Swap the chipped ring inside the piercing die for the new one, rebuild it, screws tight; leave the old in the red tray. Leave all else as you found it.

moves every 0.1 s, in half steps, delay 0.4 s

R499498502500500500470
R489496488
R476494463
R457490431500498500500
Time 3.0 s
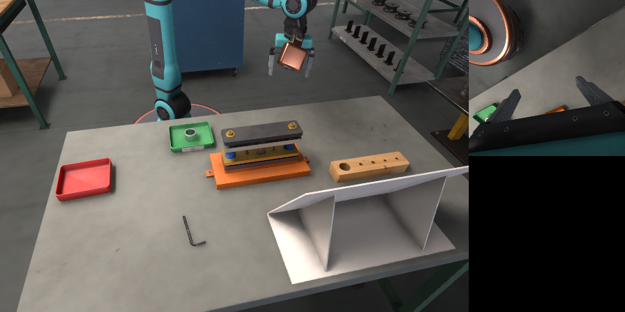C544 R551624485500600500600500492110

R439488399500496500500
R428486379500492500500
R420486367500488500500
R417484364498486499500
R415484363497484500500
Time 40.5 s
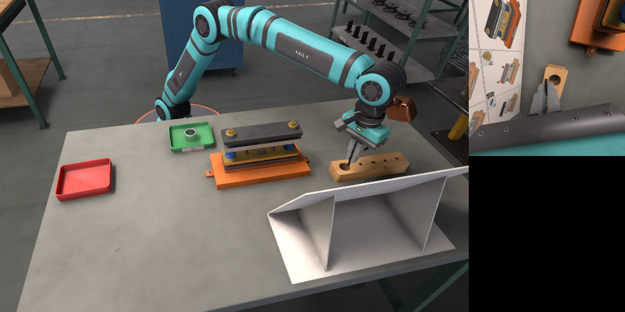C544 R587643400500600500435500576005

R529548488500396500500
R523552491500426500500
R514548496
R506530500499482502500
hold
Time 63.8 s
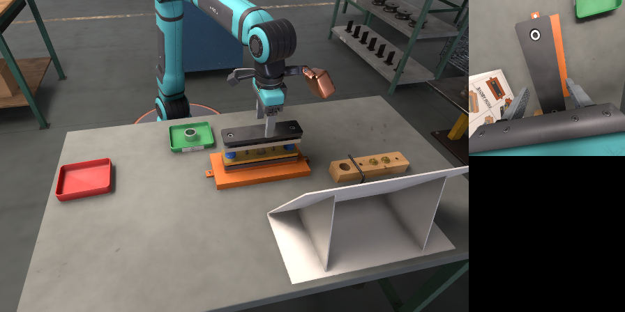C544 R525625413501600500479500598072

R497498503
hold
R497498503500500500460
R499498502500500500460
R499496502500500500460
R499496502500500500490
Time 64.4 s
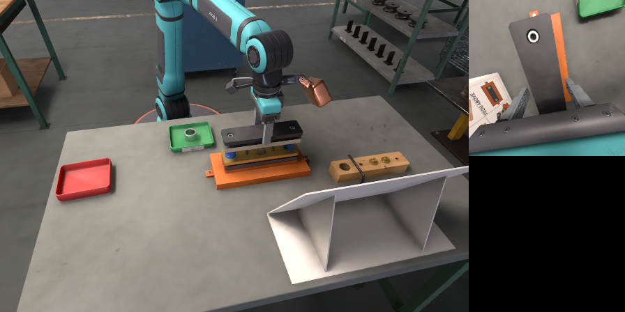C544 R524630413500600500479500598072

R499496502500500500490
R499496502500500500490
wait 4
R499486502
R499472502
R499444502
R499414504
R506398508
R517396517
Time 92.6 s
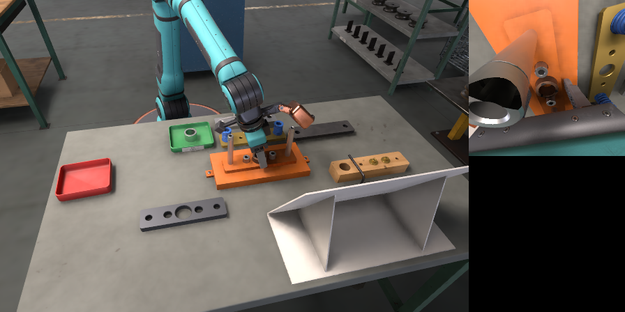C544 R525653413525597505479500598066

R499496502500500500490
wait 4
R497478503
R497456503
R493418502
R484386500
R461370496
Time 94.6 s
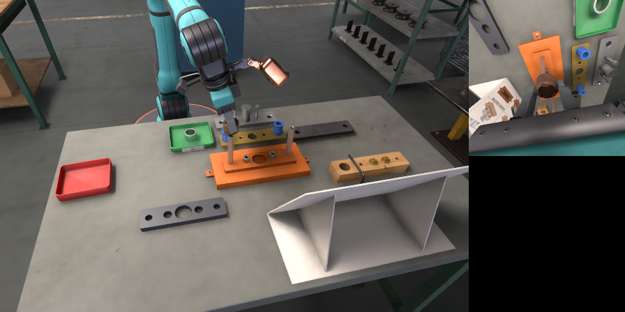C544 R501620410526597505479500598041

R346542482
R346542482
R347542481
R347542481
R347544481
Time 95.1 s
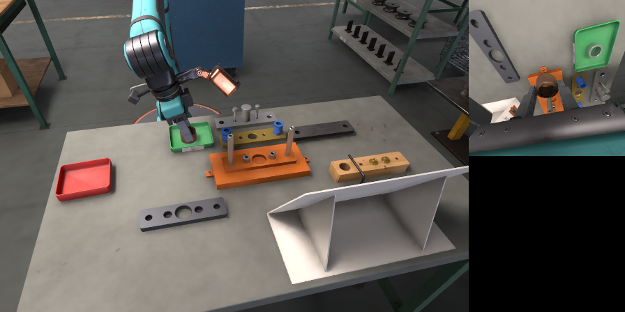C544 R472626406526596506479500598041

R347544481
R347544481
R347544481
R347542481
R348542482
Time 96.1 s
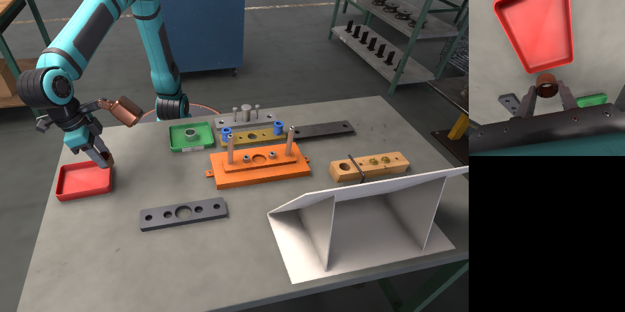C544 R415642398526596505479500598041

R487504499
R497500500
hold
hold
hold
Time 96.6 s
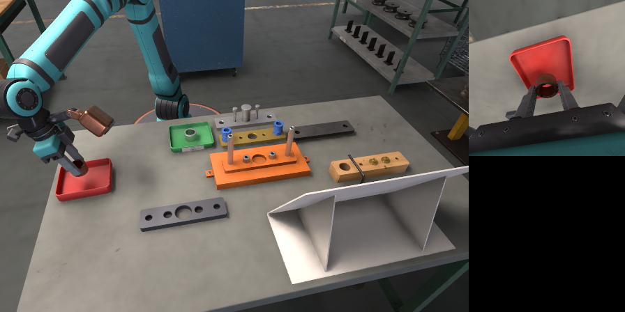C544 R399647396526596505479500598041

hold
hold
R504496501
hold
hold
R502498501
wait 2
R503512505
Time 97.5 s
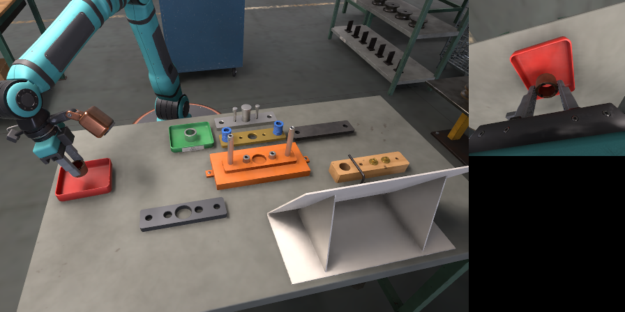C544 R399647396525597505479500598041

R506528511
R506546511
R508554509
R503548505
R503536503
R500520503
R502508501
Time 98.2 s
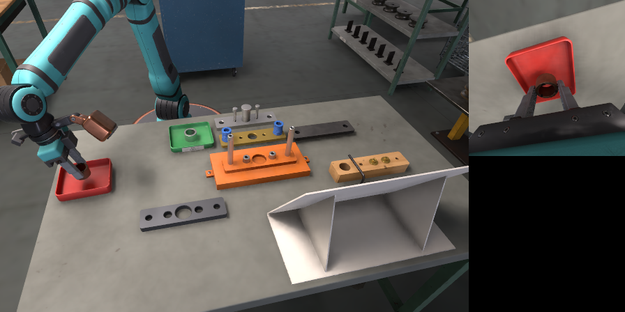C544 R400652397525597505479500598041

hold
hold
hold
R500498503500500500515
hold
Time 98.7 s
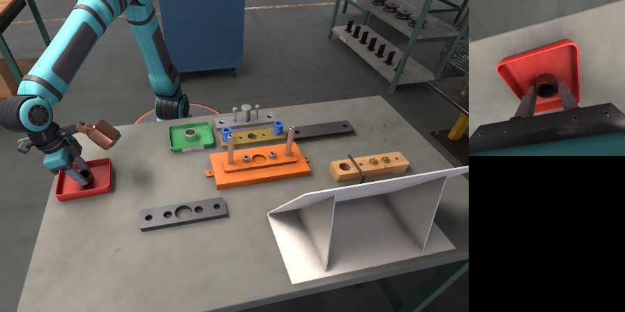C544 R400658397525597505479500598041

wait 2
R502494501
R503472503
R506448505
R527438521
R552442537
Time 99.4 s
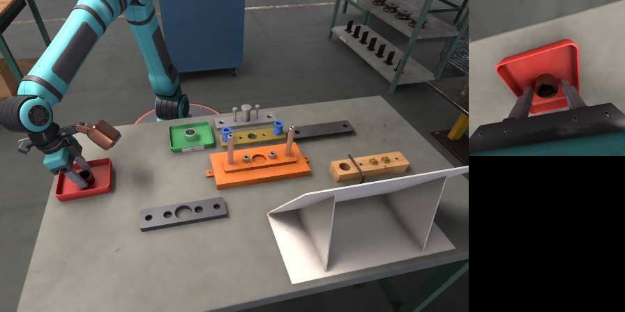C544 R400658397525597505479500598056

R585460561
R609476576
R624488586
R630494592
R631496593
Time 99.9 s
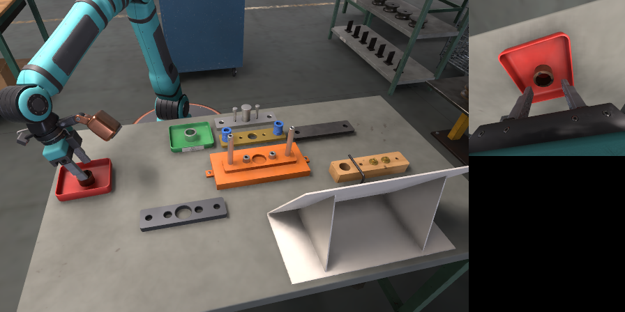C544 R403651399525597506479500598056

R631496593
R631496593
R631496593
R631496596
R631496596
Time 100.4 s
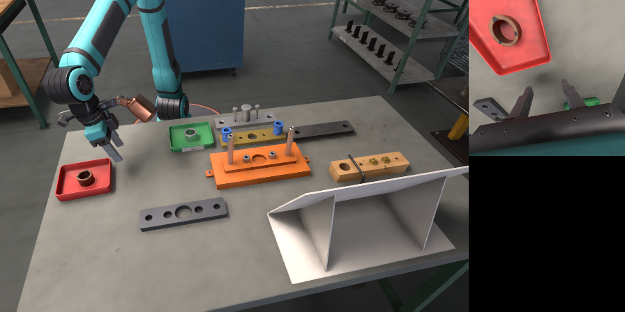C544 R425648414525597505479500598056

R630496594
R627496592
R610496580
R590498565
R557498541
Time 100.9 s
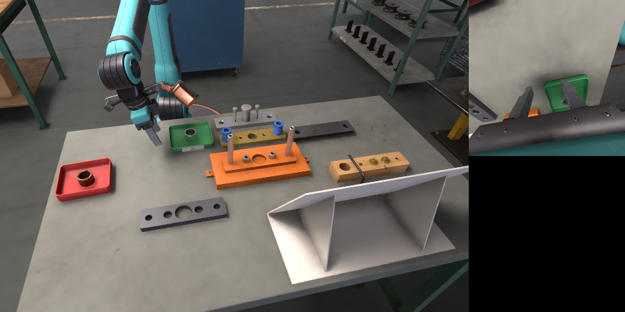C544 R450648431525597505479500598056

R531498522
hold
hold
hold
hold
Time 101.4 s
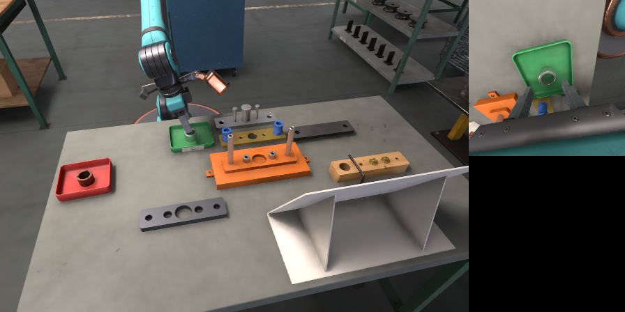C544 R470648446525597505479500598056

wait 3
R497498503
hold
hold
R494520500
R491540498
R491558498
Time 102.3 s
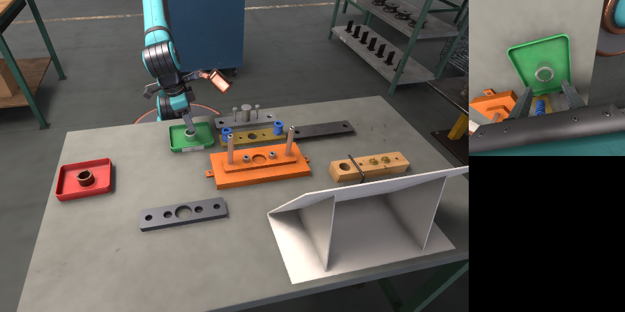C544 R471648446525597506479500598056

R496560499
R499546502
hold
hold
hold
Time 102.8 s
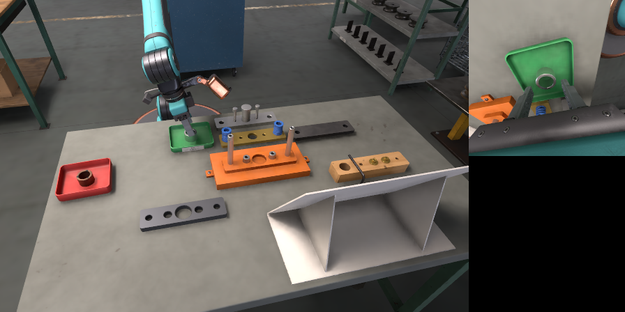C544 R470654446525597506479500598056

hold
hold
R499498502500500500460
R499498502500500500460
R499498502500500500460
R499498502500500500490
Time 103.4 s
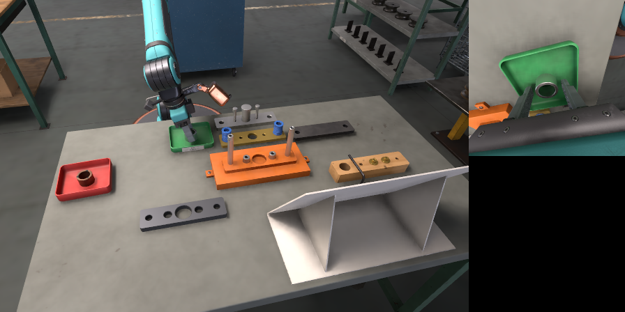C544 R470658446525597506479500598056

R499498502500500500490
R499498502500500500490
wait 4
R502474501
R508452497
R529430485
R553422469
R580422453
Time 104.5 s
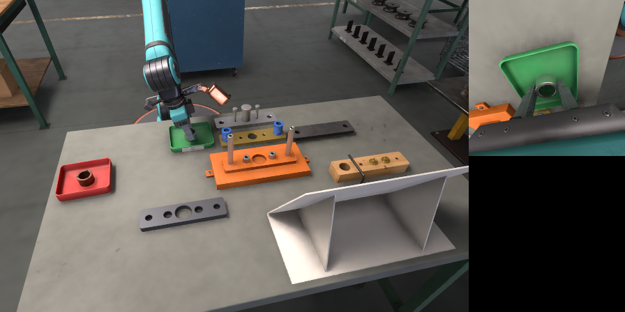C544 R470658446525597506479500598041

R597426444
R606430439
R610432437498500499500
R612432436
R613436434
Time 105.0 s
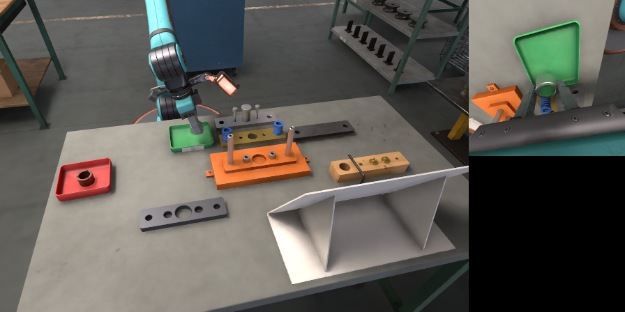C544 R478646441525597506479500598041

R614452433
R619474431
R616506431
R613534434
R597560444
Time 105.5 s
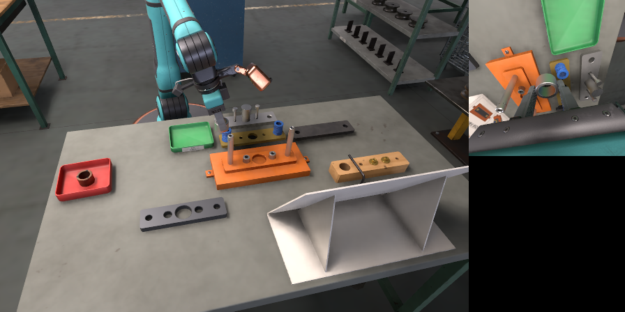C544 R499634429525597505479500598041

R579576455
R551576472
R526568485
R508546497
R500524500
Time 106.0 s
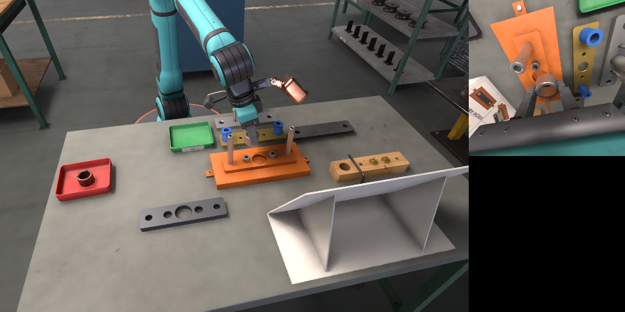C544 R520638416525597506479500598041

hold
hold
hold
hold
hold
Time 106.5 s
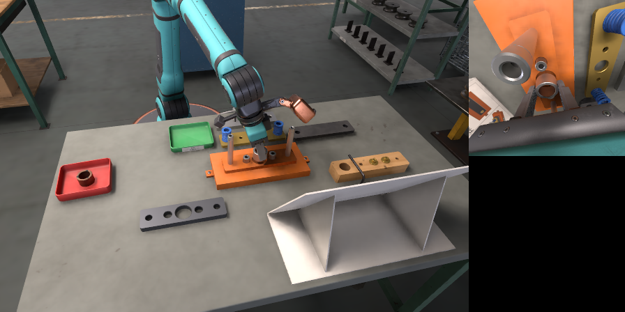C544 R525649413525597505479500598041

hold
R497496503
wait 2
R497500503
R496506502
R497512500
R497514500
R499516502
R499516502
hold
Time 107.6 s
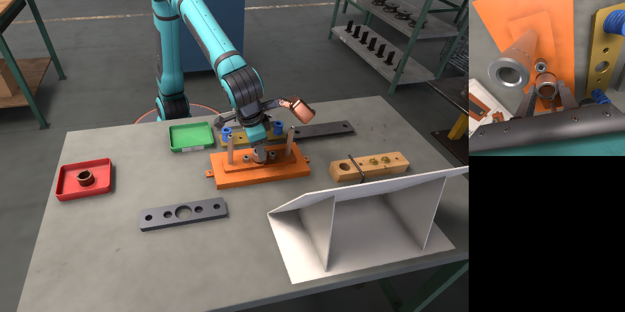C544 R524649413525597505479500598041

hold
R497500503
hold
hold
hold
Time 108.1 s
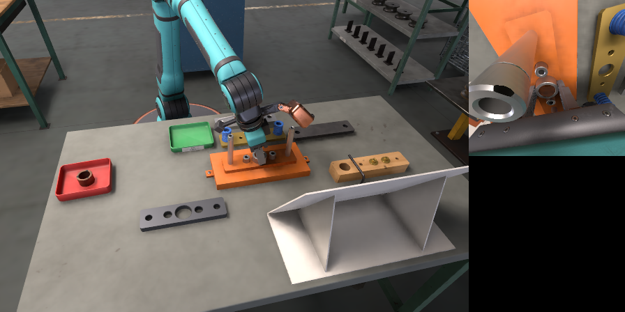C544 R525653413525597505479500598041

R499496502500500500531
hold
hold
hold
R497494503
R497476503
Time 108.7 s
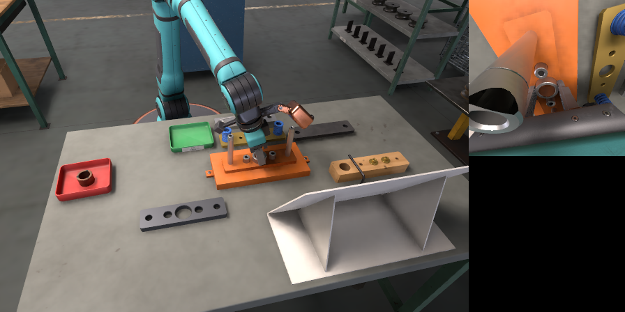C544 R524653413526597505479500598044

R494450500
R482420487
R465396473
R449386458
R437384448
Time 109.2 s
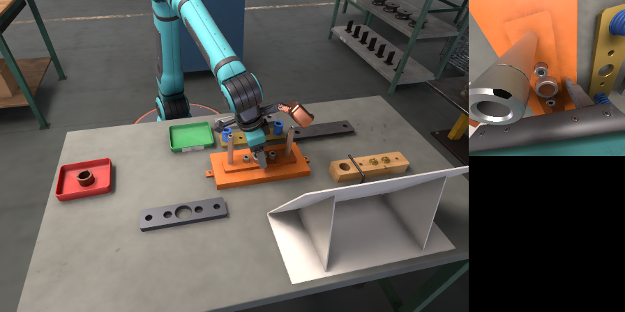C544 R524652413525597505479500598072

R429386441
R423398433
R416432426
R405476420
R402522417
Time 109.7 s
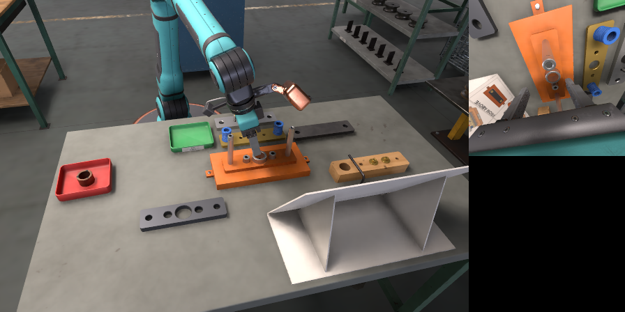C544 R517633407526596505479500598072

R402554417
R405570420
R407580421
R408582423
R410584424
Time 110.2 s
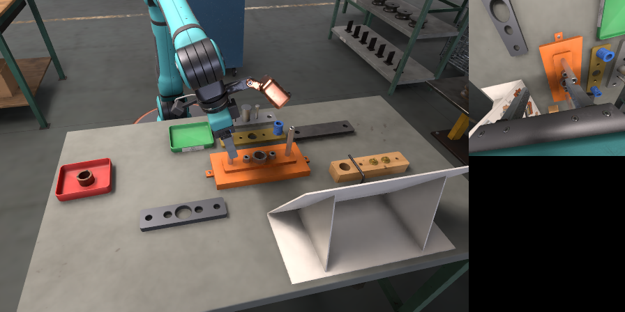C544 R501625392526596506479500598072

R414586428
R420586433
R441582452
R462572470
R482548487
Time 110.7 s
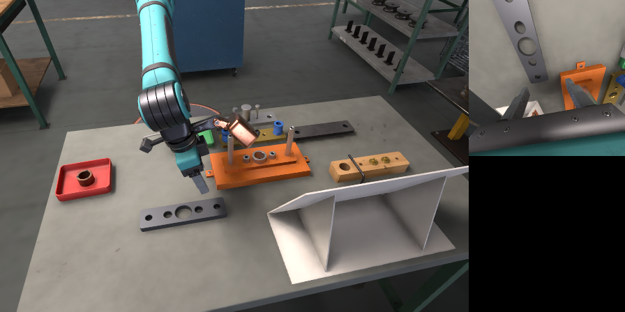C544 R484641377526596506479500598072

R493526496
hold
hold
hold
R499498502
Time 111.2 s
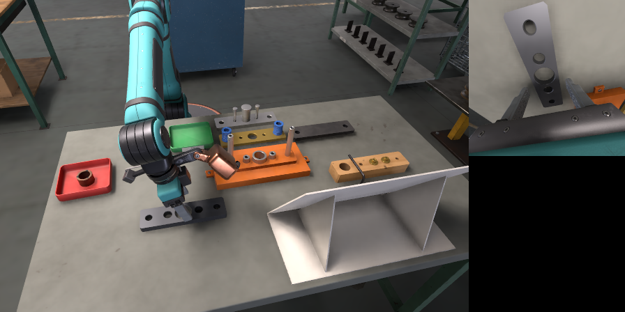C544 R475655369526596506479500598072

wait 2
R492512501
R484526500
R484536500
R489536501
R494524500
hold
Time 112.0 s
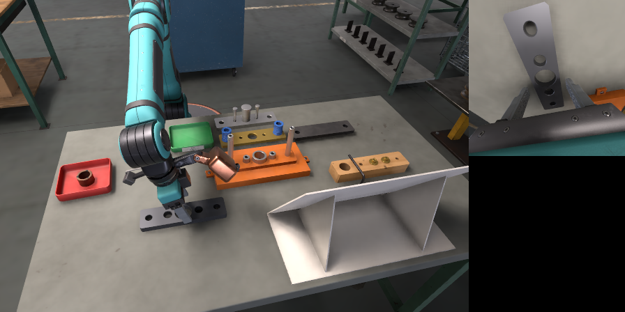C544 R475656369525597505479500598072

hold
hold
hold
R499498502500500500460
R499496502500500500460
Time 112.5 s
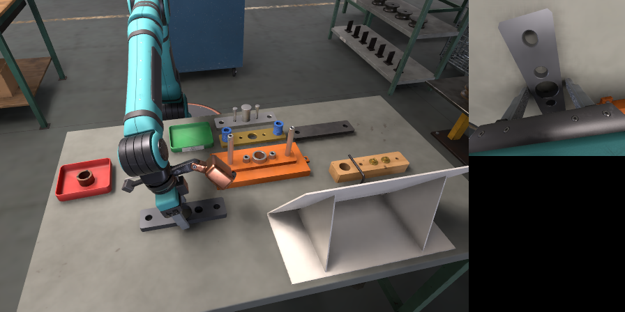C544 R473662368525597505479500598072

R499496502500500500460
R499496502500500500490
R499496502500500500490
R499496502500500500490
hold
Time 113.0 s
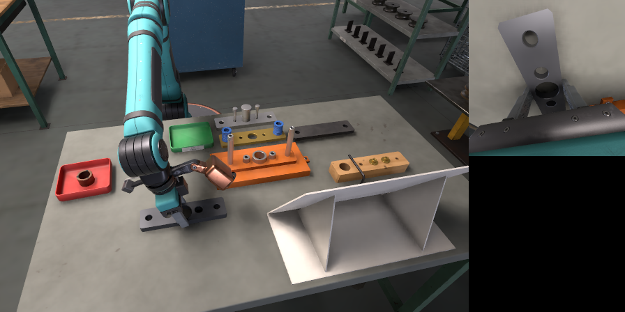C544 R473662368525597505479500598058

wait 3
R499486502
R500470503
R506444508
R517416517
R535400536
R556392554
R573396569
R585396576
R589400580
R591402582
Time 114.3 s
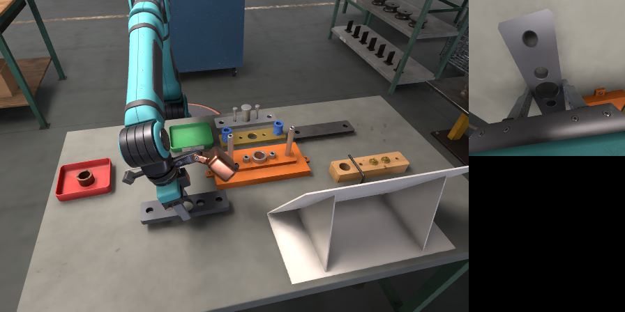C544 R475654370525597506479500598058

R592402583
R594402584
R595410588
R597420590
R603438592
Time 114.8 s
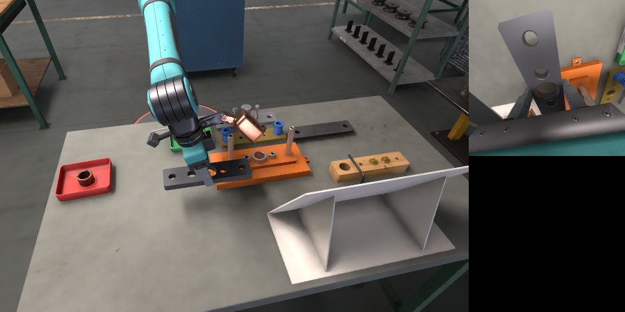C544 R490637384525597505479500598058

R604454593
R597474587
R583492575
R555512553
R531528532
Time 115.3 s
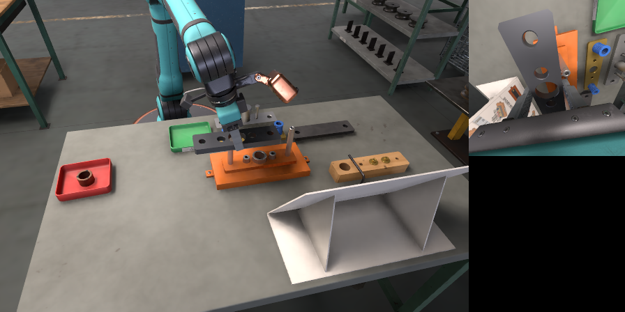C544 R509622400525597505479500598058

R514526515
hold
hold
hold
hold
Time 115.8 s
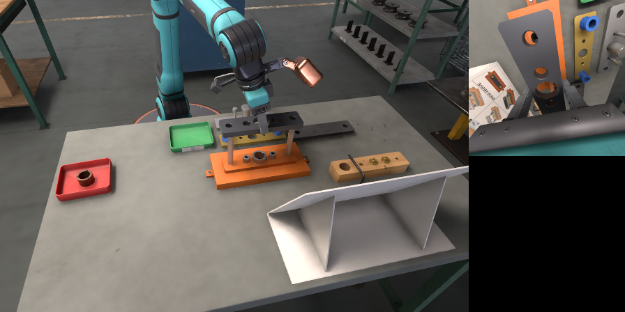C544 R524623412525597505479500598058

R496498502
R496506502
R496520502
R496532502
R497554503
R497572503
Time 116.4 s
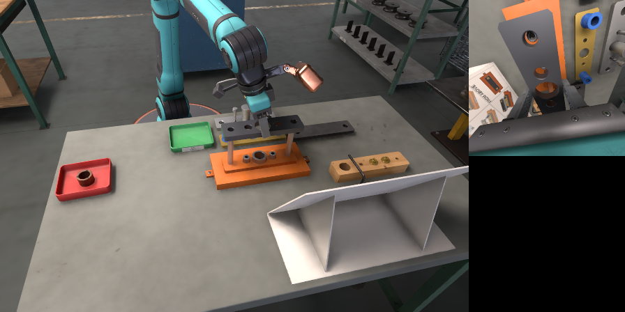C544 R525626413525597505479500598058

R497584503
R497586503
R496572502
R496554502
R496540502
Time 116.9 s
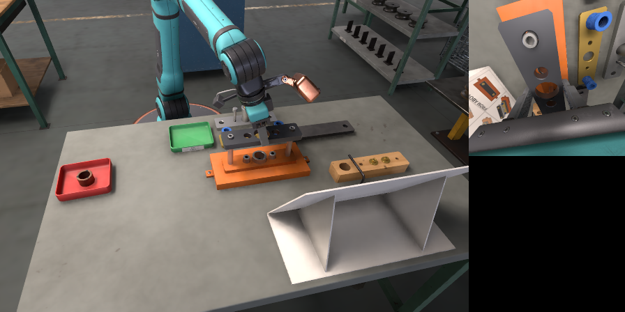C544 R524634413525597505479500598058

R497530503
R497518503
hold
hold
hold
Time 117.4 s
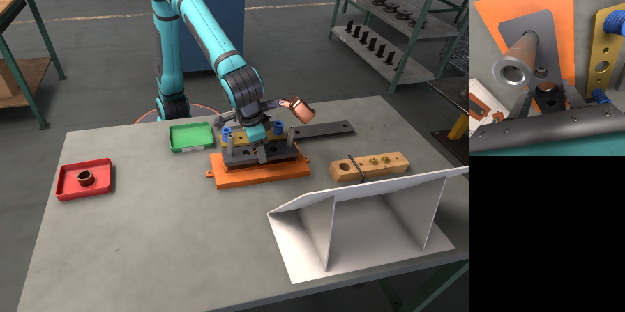C544 R524650413525597505479500598058

hold
R499498502500500500514
hold
hold
hold
R499488502
